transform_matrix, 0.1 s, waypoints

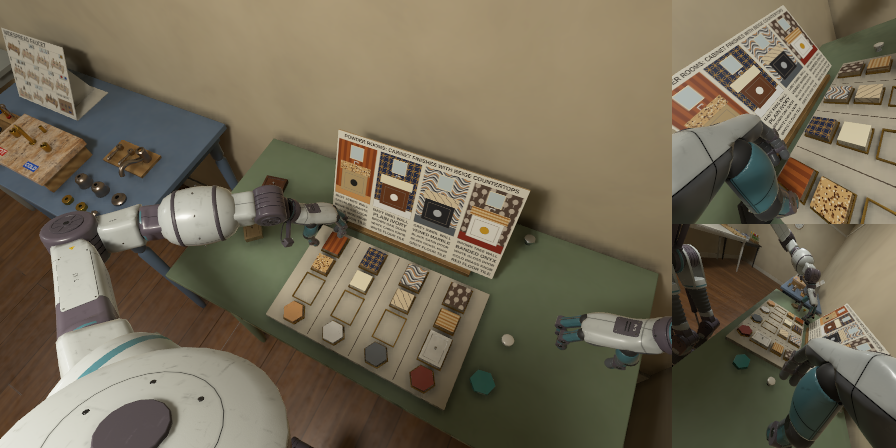R 567 -441 202, -1 -1 -100, 7 100 -1, 70, tips 22 12 153, 34 103 155, 9 103 154. L 619 246 92, 0 0 -100, -83 56 0, 53, tips 21 -21 153, 33 -95 155, 9 -95 155. Base. Camera 160 -197 1143, 41 35 -84, 49 -86 -13
right matrix: -0.998 0.070 -0.006 0.567 0.070 0.997 -0.009 -0.441 0.005 -0.009 -1.000 0.202; gripper: 0.070; thumb: 0.022 0.012 0.153; index: 0.034 0.103 0.155; middle: 0.009 0.103 0.154
left matrix: -0.560 -0.829 0.001 0.619 -0.829 0.560 -0.002 0.246 0.001 -0.003 -1.000 0.092; gripper: 0.053; thumb: 0.021 -0.021 0.153; index: 0.033 -0.095 0.155; middle: 0.009 -0.095 0.155
base: 0.000 0.000 0.000

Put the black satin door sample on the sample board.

right matrix: -0.998 0.070 -0.006 0.566 0.070 0.997 -0.009 -0.440 0.005 -0.010 -1.000 0.202; gripper: 0.071; index: 0.034 0.104 0.155
left matrix: -0.485 -0.875 0.000 0.623 -0.875 0.485 -0.003 0.253 0.003 -0.001 -1.000 0.091; gripper: 0.065; thumb: 0.021 -0.015 0.154; index: 0.033 -0.101 0.155; middle: 0.009 -0.102 0.155
base: -0.001 -0.001 0.000
